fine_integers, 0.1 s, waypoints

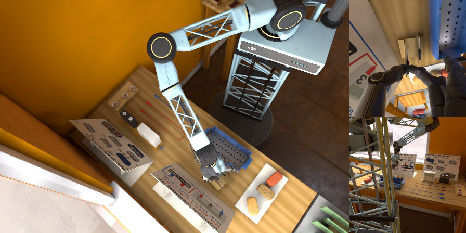R 664 11 149, 6 27 -96, -83 54 10, 0, tips 0 -12 175, 30 98 175, 0 11 177, -30 98 175. Base. Camera 950 11 1526, -33 -22 -92, -43 90 -6
66436,1054,14864,-13876,25959,3194,0,0,-1195,17504,3034,9802,17546,0,1075,17701,-3034,9809,17506,0,0,0

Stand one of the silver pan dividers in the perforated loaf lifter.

62543,-439,17667,-9631,27281,2662,0,0,812,16473,3034,9785,17557,0,-2038,15953,-3034,9464,17616,25,-1,1
